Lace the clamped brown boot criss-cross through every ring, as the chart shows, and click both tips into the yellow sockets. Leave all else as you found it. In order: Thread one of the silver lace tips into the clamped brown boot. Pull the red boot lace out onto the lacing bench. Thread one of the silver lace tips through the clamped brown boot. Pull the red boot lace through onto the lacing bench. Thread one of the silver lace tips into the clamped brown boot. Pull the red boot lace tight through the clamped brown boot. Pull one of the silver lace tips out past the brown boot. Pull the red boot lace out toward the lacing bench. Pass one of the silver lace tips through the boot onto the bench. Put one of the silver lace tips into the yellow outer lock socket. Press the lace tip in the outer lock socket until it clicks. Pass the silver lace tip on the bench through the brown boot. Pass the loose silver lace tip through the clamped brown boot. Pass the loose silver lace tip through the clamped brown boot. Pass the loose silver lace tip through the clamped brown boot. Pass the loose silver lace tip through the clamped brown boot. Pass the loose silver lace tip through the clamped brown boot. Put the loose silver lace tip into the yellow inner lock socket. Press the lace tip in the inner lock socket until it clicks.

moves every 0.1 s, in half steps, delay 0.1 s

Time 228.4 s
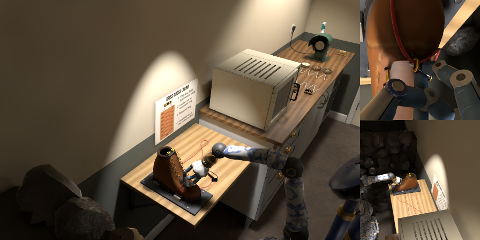C533 R519781542443582499439458433015t500527599i510506649m495505645e630725513

R498500500502496500500t500501502m503496500
R498500500506490499500t500501502m502495499
R500502500507486496500m501496497
R500502500507484496500m497499498
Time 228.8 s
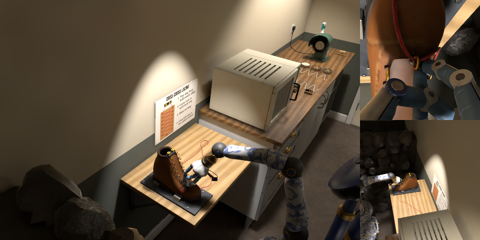C533 R519780542444583499441459430014t500528601i511505649m496502647e630725513

R500502502506488499500t500500501i497499499m494504500
R499500502502494500500t500499499m494507500
Rm498506500
Ri498499499m502501499
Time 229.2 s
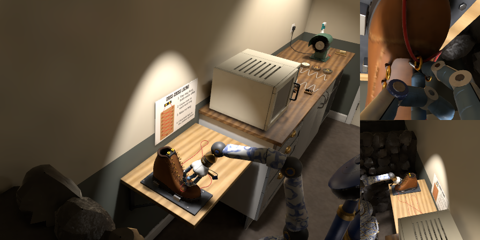C533 R519781542445583498447463424016t500528602i509505648m491503646e629725515

Rm504498500
Ri498499499
Ri497500497m497501502
Rt500501501i501502498m494502502
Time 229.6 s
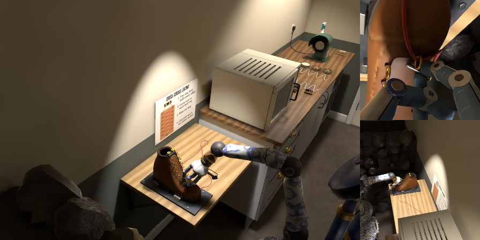C533 R519781542445584498447463424015t500528601i509505648m492505646e629726515

Ri505505499m492503502
Ri507505499m493504501
Rt500500501i504502500m500501500
Rt500500499i501499501m504499499
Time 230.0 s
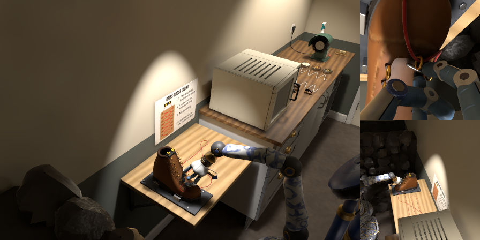C533 R519781542445584498447463424023t500528602i511507646m486507648e629726515

Rt500499498i498498501m508497498
Rm509497498
Rm503499499
Rt500500501m499500500
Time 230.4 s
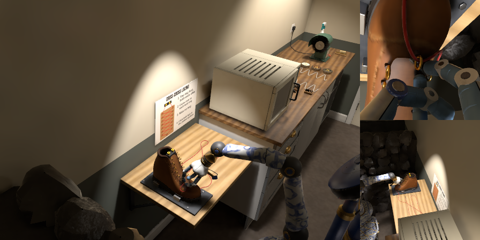C533 R519781542445584498447463424018t500528600i512507647m491505646e629726515

Ri499499500
Rt500501502
hold
hold
